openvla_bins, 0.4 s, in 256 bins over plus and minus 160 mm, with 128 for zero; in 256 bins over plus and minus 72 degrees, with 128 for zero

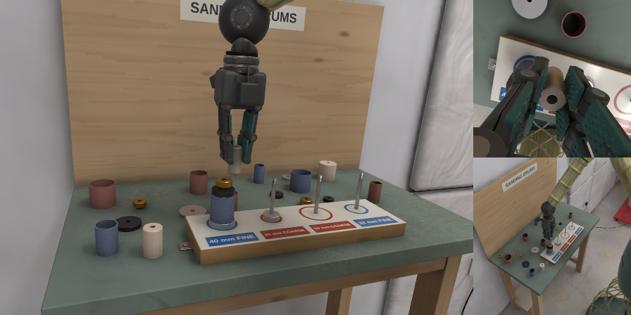R -2 -11 647, -6 96 27, 94 -3 34, 20. Camera 1180, 5 -96 -27

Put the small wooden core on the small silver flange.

176 121 129 128 128 128 23
